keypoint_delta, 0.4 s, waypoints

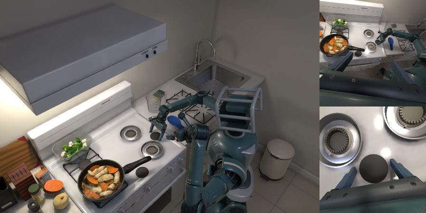R -52 1345 1272, -31 92 -25, -63 0 78, 97. L 79 878 845, -34 68 65, 89 0 46, 110. Base. Camera 2270, -1 65 76, 100 1 0

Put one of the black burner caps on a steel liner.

R500504500476500530524500470 L499500501500501499500501499 B500500500
